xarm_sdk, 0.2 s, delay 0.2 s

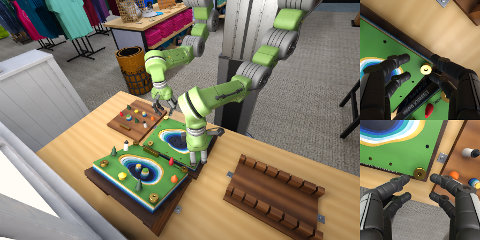R 443 -190 91, 0 0 -100, 35 -94 0, 33, tips 18 -25 147, 18 25 147, -18 25 146, -18 -25 147. L 590 66 91, 0 0 -100, 81 59 0, 34, tips 19 25 146, 18 -25 147, -18 -25 147, -18 25 146. Base. Camera 873 235 622, -55 -44 -71, -54 83 -10
right.set_servo_cartesian([443.1, -189.8, 91.1, -179.9, -0.2, 20.4])
right.set_gripper_position(225)
right.move_thumb(18.3, -24.6, 146.5)
right.move_index(18.4, 24.9, 146.6)
right.move_middle(-18.4, 24.7, 146.5)
right.move_ring(-18.4, -24.7, 146.7)
left.set_servo_cartesian([589.7, 65.8, 91.0, -179.7, 0.1, 126.3])
left.set_gripper_position(228)
left.move_thumb(18.5, 25.0, 146.5)
left.move_index(18.4, -24.8, 146.5)
left.move_middle(-18.4, -24.8, 146.5)
left.move_ring(-18.4, 25.2, 146.4)
base.move(0.0, 0.0, 0.0)

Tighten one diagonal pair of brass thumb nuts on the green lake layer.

right.set_servo_cartesian([443.0, -190.5, 90.9, -179.9, -0.1, 20.6])
right.move_thumb(18.3, -24.0, 146.4)
right.move_index(18.4, 25.2, 146.7)
right.move_middle(-18.4, 24.3, 146.4)
right.move_ring(-18.4, -25.0, 146.8)
left.set_servo_cartesian([572.5, 58.8, 90.2, -179.7, 0.0, 75.9])
left.set_gripper_position(231)
left.move_thumb(18.5, 25.1, 146.8)
left.move_index(18.4, -25.2, 147.0)
left.move_middle(-18.4, -25.3, 147.0)
left.move_ring(-18.4, 25.4, 146.7)
base.move(0.0, -0.1, 0.0)
